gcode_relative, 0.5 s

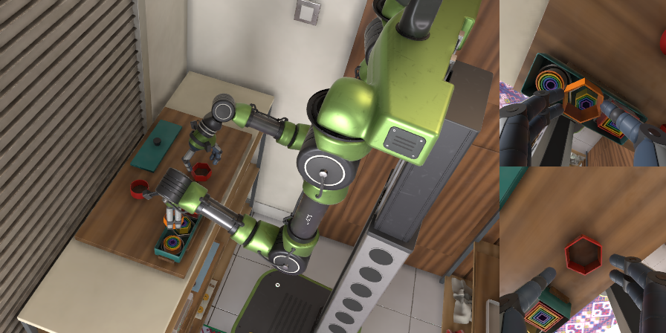R 506 -55 928, -1 -1 -100, -55 -84 2, 71, tips 0 -45 145, 12 43 146, -12 43 147. L 467 184 947, -1 2 -100, 56 -83 -2, 47, tips 0 32 145, 12 -32 147, -12 -32 147. Base. Camera 6 901 2162, 22 -62 -75, -89 -44 11

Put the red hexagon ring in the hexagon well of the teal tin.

T1 G91 G1 X-0.1 Y-0.4 Z-0.5 A0.0 B-0.1 C-0.2 S71.5
T2 G91 G1 X-6.7 Y-8.7 Z-6.6 A-0.1 B-0.4 C1.3 S32.6
